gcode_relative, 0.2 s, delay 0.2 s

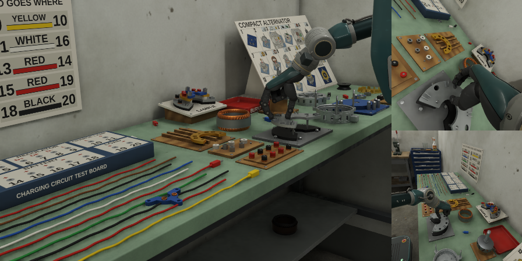R 518 -278 55, 1 -3 -100, 94 35 0, 31, tips 13 24 124, 24 67 125, 7 72 125, -10 42 56, -22 41 51. Base. Camera -179 815 368, 66 -71 -27, -74 -67 -4

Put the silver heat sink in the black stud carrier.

G91 G1 X0.9 Y-3.3 Z0.1 A0.0 B0.2 C-2.1 S16.2
